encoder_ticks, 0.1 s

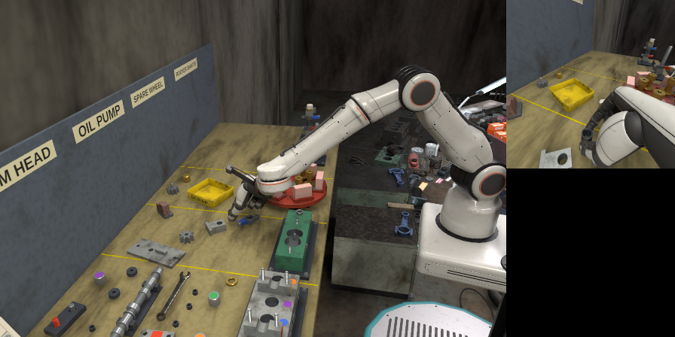R joints -29 35 92 -76 61 137, 751 200 31, 49 13 -86, 26 -97 0, 8, tips 22 45 176, 23 87 178, 9 62 96, -14 58 86, -30 58 77. Torso joints 464. Camera 247 1145 737, 37 -81 -46, -92 -39 -4
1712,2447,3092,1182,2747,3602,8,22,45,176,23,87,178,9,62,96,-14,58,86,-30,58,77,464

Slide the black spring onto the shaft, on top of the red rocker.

1713,2446,3093,1182,2747,3600,0,23,62,171,25,69,172,9,62,93,-15,59,82,-30,58,75,464
